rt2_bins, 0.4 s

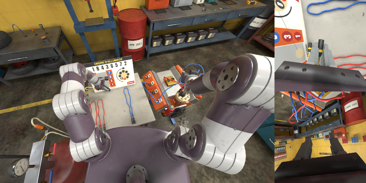R 453 -318 1258, 80 -28 -52, 32 95 -1, 50. L 527 271 992, 14 -33 -93, -99 3 -16, 15. Base. Head 0 57. Camera 13 1 1748, 54 0 -84, 0 -100 0

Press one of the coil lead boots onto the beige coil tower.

0 132 173 122 129 130 156 120 120 135 160 167 121 86 255 128 128 128 128 128
